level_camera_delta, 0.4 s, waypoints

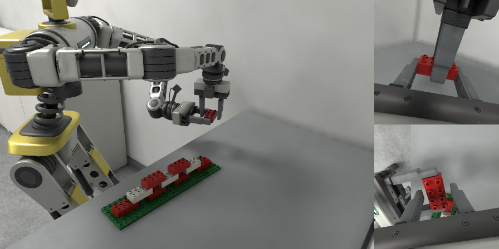R 87 433 922, 0 100 0, 94 0 -34, 50. L 86 445 924, 94 0 -34, -34 0 -94, 63. Base. Camera 570, 1 46 89, 100 -1 0

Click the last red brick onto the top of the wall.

R500500500500500500450 L500500500500500500490 B500500500
